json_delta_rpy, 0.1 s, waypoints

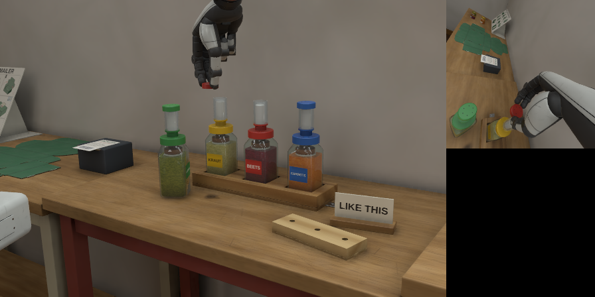R 617 -322 261, 2 0 -100, 82 57 2, 33, tips 21 37 176, 33 91 178, 9 90 178, -14 60 82, -31 59 74. Base. Camera -568 -695 393, 93 27 -24, 27 -96 -3

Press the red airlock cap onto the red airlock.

{"arm": {"position": {"x": -16.6, "y": -48.2, "z": 8.9}, "rotation": {"roll": 0.0, "pitch": 0.1, "yaw": -0.2}, "grip": 0.13, "thumb": {"thumb_x": 0.3, "thumb_y": 6.7, "thumb_z": -1.3}, "index": {"index_x": -0.4, "index_y": -2.5, "index_z": -0.6}, "middle": {"middle_x": -0.1, "middle_y": -2.3, "middle_z": -0.8}, "ring": {"ring_x": -0.2, "ring_y": 0.4, "ring_z": -0.5}, "little": {"little_x": 1.1, "little_y": -0.9, "little_z": 0.8}}, "base": {"forward": 0.4, "left": 0.2, "turn_left": 0.0}}
